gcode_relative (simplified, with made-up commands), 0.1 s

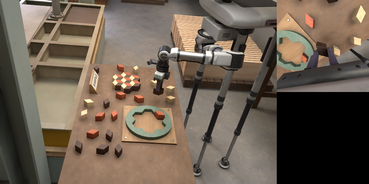R 611 206 126, 0 0 -100, -66 -75 0, 30. Base. Camera 1164 1357 1020, -28 -75 -59, -95 29 9

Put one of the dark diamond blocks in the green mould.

G91 G1 X5.9 Y21.4 Z0.8 A-0.2 B0.2 C3.1 S0.3
